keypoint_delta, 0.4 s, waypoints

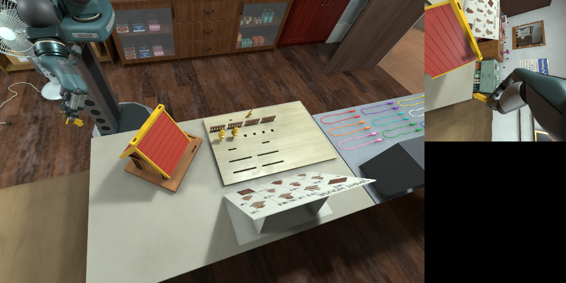R -341 411 330, -29 79 -53, 84 -5 -54, 0, tips 16 38 124, 16 54 126, 7 45 64. Base. Camera 1588, 7 84 54, 100 -8 0

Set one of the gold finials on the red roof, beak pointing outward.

R645494484521500488524501494t501507498i501492497m500500500 B500500500
